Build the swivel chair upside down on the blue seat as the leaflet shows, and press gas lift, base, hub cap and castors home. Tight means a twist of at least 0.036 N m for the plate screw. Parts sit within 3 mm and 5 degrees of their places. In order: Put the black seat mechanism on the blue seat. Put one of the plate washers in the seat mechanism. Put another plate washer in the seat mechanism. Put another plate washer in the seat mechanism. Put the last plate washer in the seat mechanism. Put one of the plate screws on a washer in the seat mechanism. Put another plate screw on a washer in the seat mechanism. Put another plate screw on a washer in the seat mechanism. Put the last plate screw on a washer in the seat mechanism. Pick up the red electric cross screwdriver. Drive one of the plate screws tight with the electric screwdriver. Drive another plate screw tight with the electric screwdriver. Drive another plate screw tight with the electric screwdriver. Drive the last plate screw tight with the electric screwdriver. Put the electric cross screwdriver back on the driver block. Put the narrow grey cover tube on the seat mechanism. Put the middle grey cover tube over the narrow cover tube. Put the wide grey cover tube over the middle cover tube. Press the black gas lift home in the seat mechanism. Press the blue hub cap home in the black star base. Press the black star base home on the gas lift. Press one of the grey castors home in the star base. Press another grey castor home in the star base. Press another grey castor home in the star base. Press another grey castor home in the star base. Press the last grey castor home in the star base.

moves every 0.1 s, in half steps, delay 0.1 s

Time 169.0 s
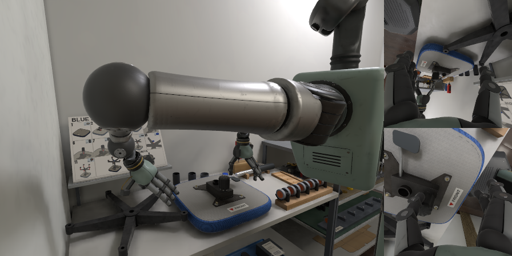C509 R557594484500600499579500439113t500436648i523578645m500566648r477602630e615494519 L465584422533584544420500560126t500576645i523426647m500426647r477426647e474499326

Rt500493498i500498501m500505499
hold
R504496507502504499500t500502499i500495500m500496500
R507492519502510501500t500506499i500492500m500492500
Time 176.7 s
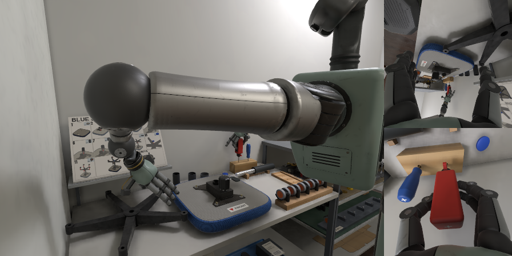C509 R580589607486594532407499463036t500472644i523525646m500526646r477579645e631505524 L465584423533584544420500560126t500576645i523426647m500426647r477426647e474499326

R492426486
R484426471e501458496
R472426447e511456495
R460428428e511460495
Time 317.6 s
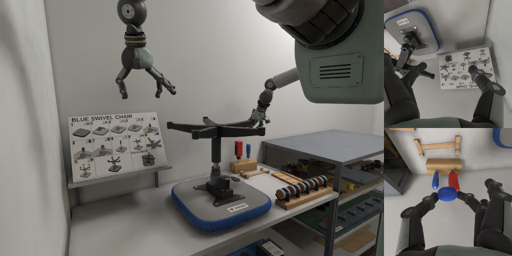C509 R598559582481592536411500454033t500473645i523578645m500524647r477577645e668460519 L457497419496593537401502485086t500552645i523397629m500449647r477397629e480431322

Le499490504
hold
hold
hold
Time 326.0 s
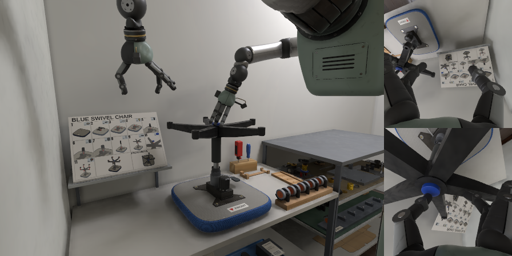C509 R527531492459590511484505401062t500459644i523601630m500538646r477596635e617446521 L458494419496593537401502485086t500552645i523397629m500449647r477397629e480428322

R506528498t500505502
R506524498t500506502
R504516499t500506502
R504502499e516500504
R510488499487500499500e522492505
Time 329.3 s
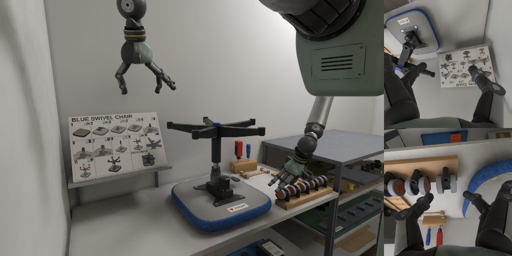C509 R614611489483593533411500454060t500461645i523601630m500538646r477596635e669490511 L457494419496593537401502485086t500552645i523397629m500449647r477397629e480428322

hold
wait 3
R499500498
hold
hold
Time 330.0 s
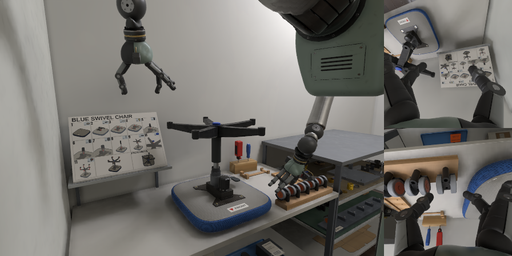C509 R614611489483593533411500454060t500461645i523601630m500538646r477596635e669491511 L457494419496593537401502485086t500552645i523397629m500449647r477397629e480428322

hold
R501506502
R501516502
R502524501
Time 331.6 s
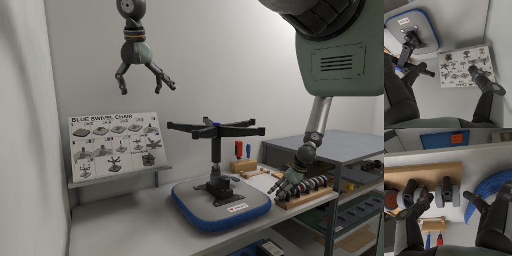C509 R614621490483593534411500454060t500461645i523601630m500538646r477596635e665497509 L457494419496593537401502485086t500552645i523397629m500449647r477397629e480428322

Rt500509500m500492500
Rt500510500m500489500
Rt500503500i500501499m500494500r500501499
Rt500513497i500499501m500480495r500499501
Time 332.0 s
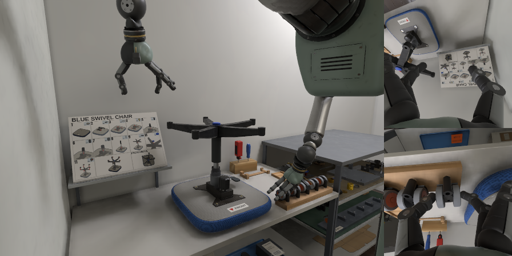C509 R614621490483593534411500454046t500468645i523601630m500531647r477601630e665497509 L457494419496593537401502485086t500552645i523397629m500449647r477397629e480428322

Rt500524492i500496503m500464486r500496503
Rt500531488i500494505m500457479r500494505
Rt500530489i500493505m500458480r500493505
Rt500530489i500494505m500457480r500494505
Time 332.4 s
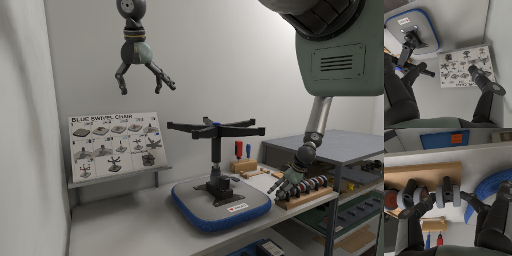C509 R614621490483593534411500454042t500469644i523597634m500529646r477597634e665497509 L457494419496593537401502485086t500552645i523397629m500449647r477397629e480428322

Ri500493505m500458480r500493505
Rt500529490i500493504m500458481r500493504
hold
Rt500528490i500496502m500459482r500496502
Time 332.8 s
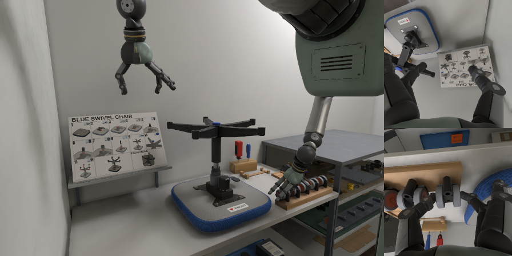C509 R614621490483593534411500454042t500470644i523587641m500529646r477587641e665497509 L457494419496593537401502485086t500552645i523397629m500449647r477397629e480428322

R497498497i500494503r500494503
R492498494i500493503r500493503
R487498491i500494503r500494503
R483498490i500496502m500460482r500495502
R485500490
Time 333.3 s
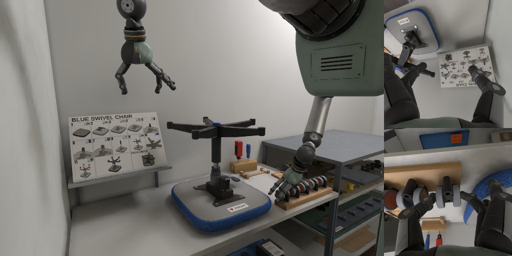C509 R612621489483593534411500454042t500469644i523580644m500529646r477580644e664498509 L457494419496593537401502485086t500552645i523397629m500449647r477397629e480428322

R490500492
R495498495
hold
hold
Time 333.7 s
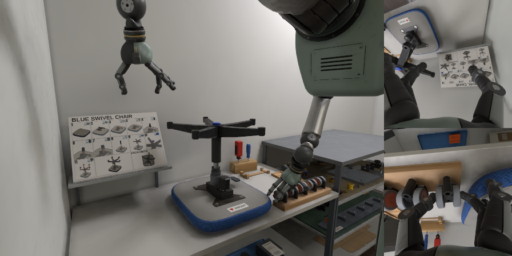C509 R610621488483593534411501454042t500469644i523578645m500529646r477577645e662499508 L457494419496593537401502485086t500552645i523397629m500449647r477397629e480428322

hold
R502494499
R502488499
R501476502e504482509
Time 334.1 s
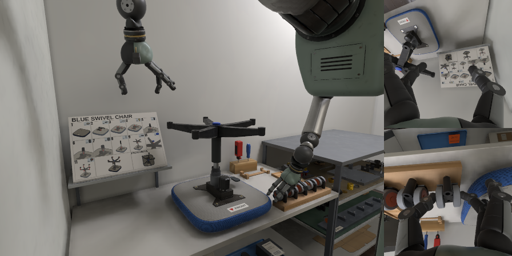C509 R609620488483593533411500454042t500470644i523578645m500529646r477577645e662499508 L457494419496593537401502485086t500552645i523397629m500449647r477397629e480428322

R499460504498500501500
R496440509496500499500
R493420514493502496500
R487404522488502495500
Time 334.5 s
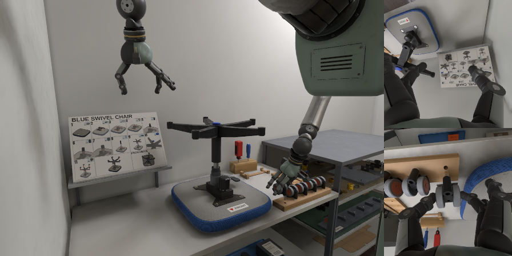C509 R609610489484594531411500454042t500470644i523578645m500529646r477577645e666493510 L457494419496593537401502485086t500552645i523397629m500449647r477397629e480428322

R484394527486500493500e515438519
R483386529486502493500
R480382528488502493500
R480380526489502490500
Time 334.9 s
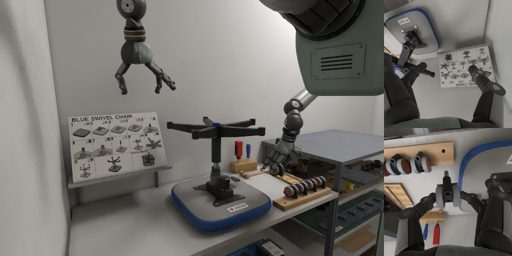C509 R605586494487597522411498455042t500470644i523578645m500529646r477577645e672480514 L457494419496593537401502485086t500552645i523397629m500449647r477397629e480428322

R477378525490504492500
R473378522490504492500
R470382518492502494500e464452522
R468396512495502495500e460452521
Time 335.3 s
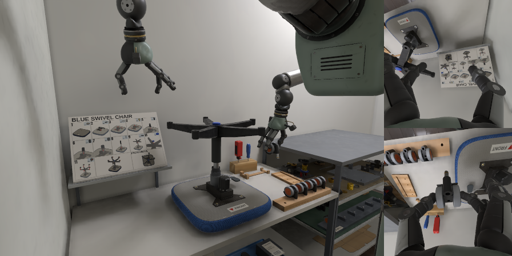C509 R599560499492599514410499457042t500470644i523578645m500529646r477577645e669470518 L457494419496593537401502485086t500552645i523397629m500449647r477397629e480428322

R467408507495502495500e454442520
R466414505e449424519
R456408505497502497500e444408515 Le499498504
R447400504497502497500e436402507
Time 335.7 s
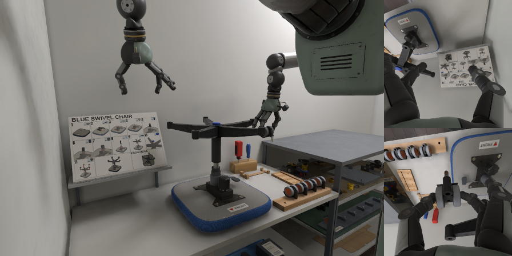C509 R591540501495599511409500458042t500470644i523578645m500529646r477577645e660456522 L457494419496593537401502485086t500552645i523397629m500449647r477397629e480427322

R436400500498502499500e429394496
R423404499499502498500e422382487
R413412500500502500500e414380473
R405422500502504501500e413382459
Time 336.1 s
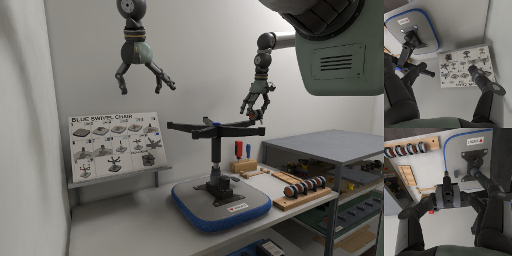C509 R576519501497599510409501459042t500470644i523578645m500529646r477577645e646432521 L457494419496593537401502485086t500552645i523397629m500449647r477397629e480427322

R398436506e408398450
R393446511504502501500e403434455
R389458517507502502500e404468465
R386468522507502504500e405486467
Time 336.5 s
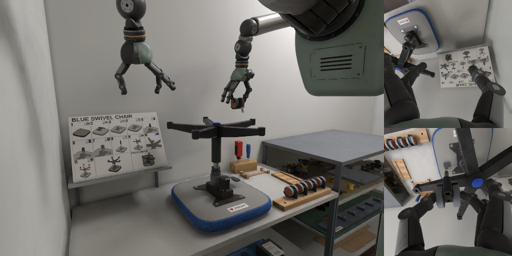C509 R552505503497599513408502461042t500470644i523578645m500529646r477577645e626411511 L457494419496593537401502485086t500552645i523397629m500449647r477397629e480428322

R387476527508502506500e406496465
R387480534510502506500e405502461
R388486540512502505500e404510457
R390488545514502507500e405518455
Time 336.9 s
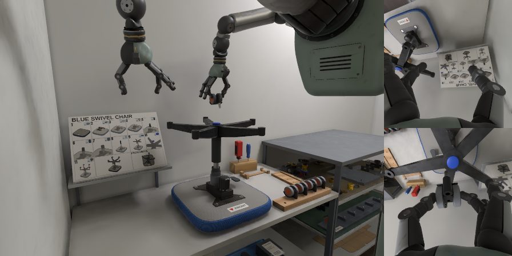C509 R527500509494598519407502463042t500470644i523578645m500529646r477577645e605409503 L457494419496593537401502485086t500552645i523397629m500449647r477397629e480428321

R393492551515502509500e408526450
R398494554517500508500e411540451
R408496553517500508500
R424496549514502507500
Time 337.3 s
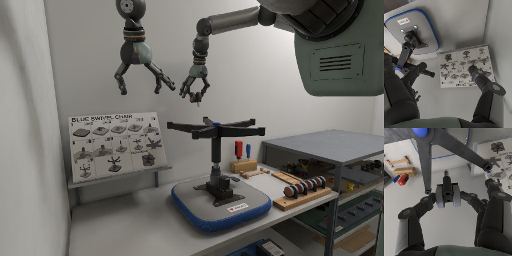C509 R502499520490595529407501464042t500470644i523578645m500529646r477577645e585414492 L457494419496593537401502485086t500552645i523397629m500449647r477397629e480428321

R449496536510502506500
R473496522507500504500
R491498513
hold
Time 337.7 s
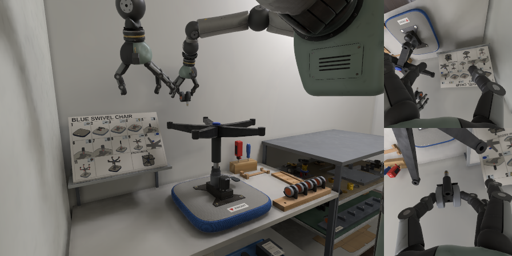C509 R491498527487593535406501465042t500470644i523578645m500529646r477577645e573422484 L457495419497593537401502485086t500552645i523397629m500449647r477397629e480427321

hold
hold
hold
hold
R508498498
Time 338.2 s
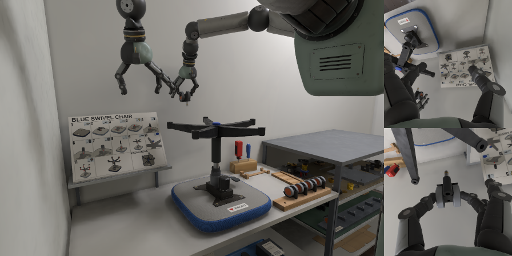C509 R491498527487593535406500465042t500470644i523578645m500529646r477577645e573422483 L457494419497593537401502485086t500552645i523397629m500449647r477397629e480427321

R510498499
hold
hold
hold
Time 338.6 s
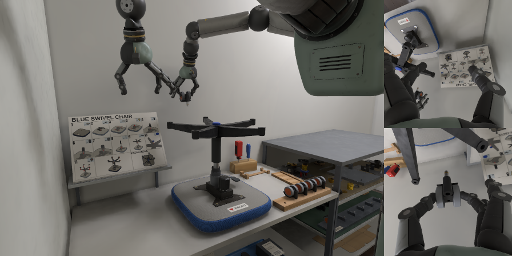C509 R491498527487593535406500465042t500470644i523578645m500529646r477577645e573422484 L457494419497593537401502485086t500552645i523397629m500449647r477397629e480427321

hold
B502502505
B506508519
B511515534
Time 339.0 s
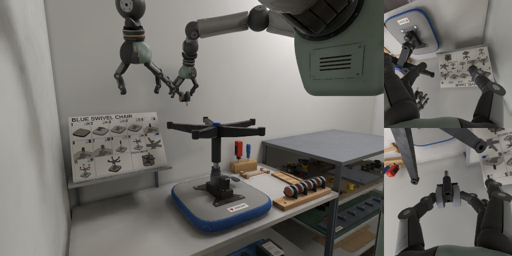C509 R489498526486593535407500464042t500470644i523578645m500529646r477577645e572422484 L456494417496593537401502484086t500552645i523397629m500449647r477397629e480427321

B512517539
B510514530
B505507514
hold
